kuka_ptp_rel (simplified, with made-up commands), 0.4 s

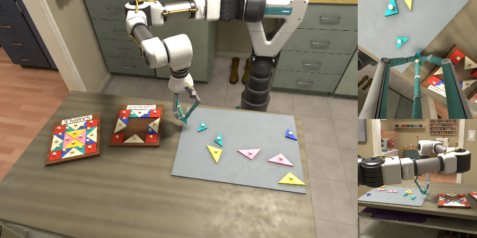R joints 105 64 -94 99 -85 95 -68, 514 -306 66, -1 0 -100, 23 -97 0, 7, tips 0 -11 198, 8 5 198, -8 4 198. Torso joints 288. Base. Camera 1143 -126 758, -65 -21 -73, -23 97 -7

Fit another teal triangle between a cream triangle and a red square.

PTP_REL {A1 -1.08, A2 -0.63, A3 0.52, A4 -14.50, A5 -1.80, A6 0.31, A7 -15.13}
GRIP(0.0)
